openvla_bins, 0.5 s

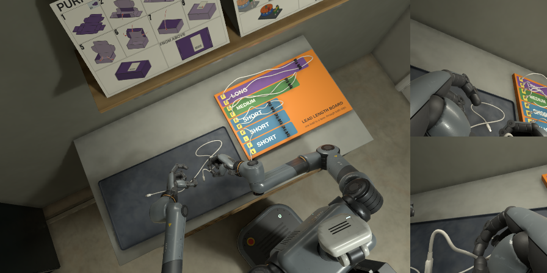R 23 147 1392, -65 53 53, -27 -82 50, 0, tips 17 39 107, 24 50 109, 6 45 63, -14 43 56. L -57 153 1316, 80 -23 55, 57 57 -59, 29, tips 17 -15 111, 27 -78 112, 6 -44 74, -13 -40 66. Base. Camera 1508, -5 -29 -96

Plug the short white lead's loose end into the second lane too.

128 128 128 128 128 128 2 128 128 128 128 128 128 128 128 128 128 128 128 137 146 134 84 173 88 37 129 122 128 127 137 128 128 128 126 128 128 126 128 128 128
